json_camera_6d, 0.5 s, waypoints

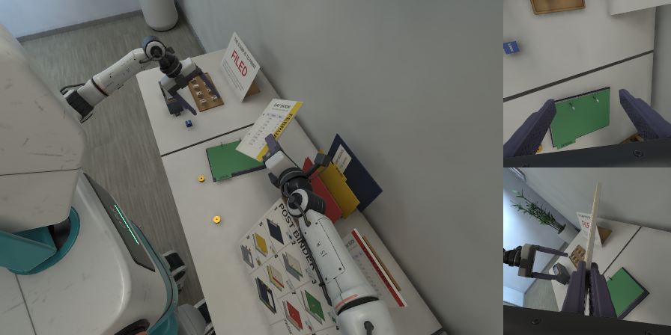R 57 -76 714, -21 -60 77, 63 52 58, 6. L -178 -248 968, 47 46 75, 83 -53 -19, 102. Base. Camera 887, -1 -51 -86
{"right": {"position": [0.057, -0.076, 0.714], "rotation": [0.750, -0.606, -0.265, 0.627, 0.522, 0.579], "gripper": 0.006}, "left": {"position": [-0.178, -0.248, 0.968], "rotation": [-0.307, -0.716, 0.627, 0.828, -0.526, -0.194], "gripper": 0.102}, "base": [0.000, 0.000, 0.000]}

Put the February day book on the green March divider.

{"right": {"position": [-0.043, -0.101, 0.830], "rotation": [0.964, -0.182, -0.195, 0.266, 0.639, 0.722], "gripper": 0.000}, "left": {"position": [-0.178, -0.248, 0.968], "rotation": [-0.307, -0.715, 0.628, 0.828, -0.526, -0.195], "gripper": 0.102}, "base": [0.000, 0.000, 0.000]}
